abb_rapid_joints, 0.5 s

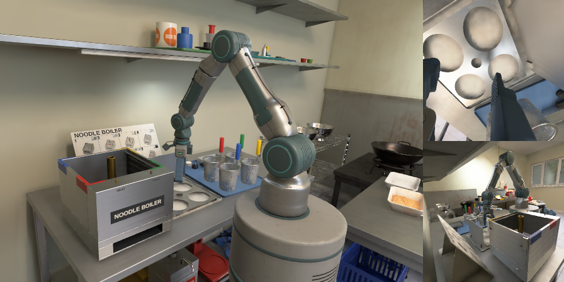R joints -16 35 113 -12 28 148, 540 118 111, 11 -7 -99, 84 -53 13, 90. Torso joints 197. Base. Camera -539 642 602, 82 -51 -27, -51 -86 6
MoveAbsJ [-15.6,34.7,112.8,-11.5,27.9,147.7], vmax, fine, tool0;
g_MoveTo 90.0;
Set_torso [196.5];
Set_base [0.0,0.0,0.0];

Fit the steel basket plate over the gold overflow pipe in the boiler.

MoveAbsJ [-15.7,39.7,112.5,-13.7,23.3,150.1], vmax, fine, tool0;
Set_base [0.1,0.2,0.0];
